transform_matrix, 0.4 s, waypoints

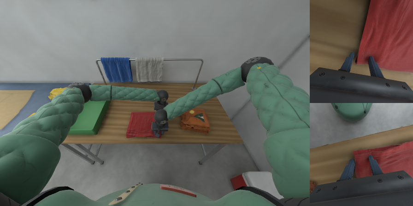R 509 -30 17, 0 5 -100, -1 100 5, 43. L 695 -46 16, 0 5 -100, -1 100 5, 43. Base. Head 0 46. Camera 144 -1 730, 69 0 -73, 0 -100 0
right matrix: -1.000 -0.009 -0.002 0.509 -0.009 0.999 0.048 -0.030 0.002 0.048 -0.999 0.017; gripper: 0.043
left matrix: -1.000 -0.011 0.002 0.695 -0.011 0.999 0.046 -0.046 -0.002 0.046 -0.999 0.016; gripper: 0.043
base: 0.000 0.000 0.000
head: 0.000 0.803

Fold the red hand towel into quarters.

right matrix: -1.000 -0.008 -0.003 0.509 -0.009 0.999 0.040 -0.026 0.003 0.040 -0.999 0.013; gripper: 0.037
left matrix: -1.000 -0.007 0.001 0.695 -0.006 0.999 0.036 -0.042 -0.001 0.036 -0.999 0.013; gripper: 0.036
